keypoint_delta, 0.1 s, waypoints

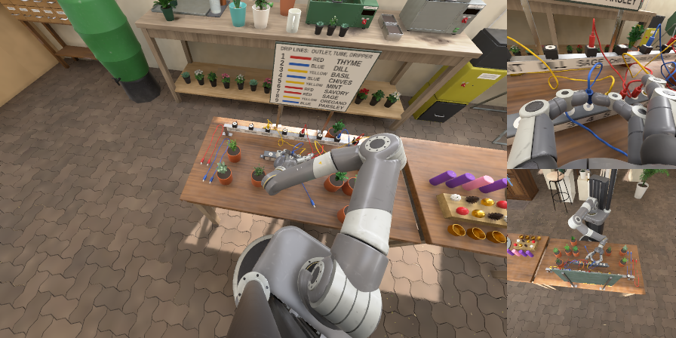R 218 775 530, 48 34 81, 87 -6 -49, 5, tips 0 -18 161, 30 95 176, 0 10 159, -30 94 176. Base. Head 35 61. Camera 857, 0 87 49, 100 0 0

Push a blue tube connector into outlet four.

R500499500504501498496501503t500518486i500500500m500479488 B500500500
